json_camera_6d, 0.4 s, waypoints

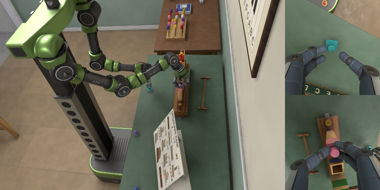R 252 -63 1611, 5 64 77, -98 -13 17, 7, tips 0 -12 144, 12 11 146, -12 13 146. L 45 -90 1919, 15 64 76, -19 -73 65, 26, tips 0 22 146, 12 -21 146, -12 -21 147. Base. Camera 1481, -14 -64 -76
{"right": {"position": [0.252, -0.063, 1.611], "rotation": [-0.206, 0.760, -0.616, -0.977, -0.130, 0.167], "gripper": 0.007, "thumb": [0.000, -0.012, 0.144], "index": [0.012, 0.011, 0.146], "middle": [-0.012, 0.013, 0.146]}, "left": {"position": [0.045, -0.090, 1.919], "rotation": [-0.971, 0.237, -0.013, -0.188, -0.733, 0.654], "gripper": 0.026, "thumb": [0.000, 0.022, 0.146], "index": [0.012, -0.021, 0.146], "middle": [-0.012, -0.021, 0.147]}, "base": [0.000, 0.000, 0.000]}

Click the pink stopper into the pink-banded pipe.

{"right": {"position": [0.251, -0.061, 1.611], "rotation": [-0.207, 0.756, -0.620, -0.978, -0.138, 0.159], "gripper": 0.012, "thumb": [0.000, -0.016, 0.144], "index": [0.012, 0.014, 0.146], "middle": [-0.012, 0.016, 0.146]}, "left": {"position": [0.048, -0.090, 1.919], "rotation": [-0.972, 0.236, -0.014, -0.188, -0.733, 0.654], "gripper": 0.026, "thumb": [0.000, 0.023, 0.146], "index": [0.012, -0.021, 0.147], "middle": [-0.012, -0.021, 0.147]}, "base": [0.000, 0.000, 0.000]}
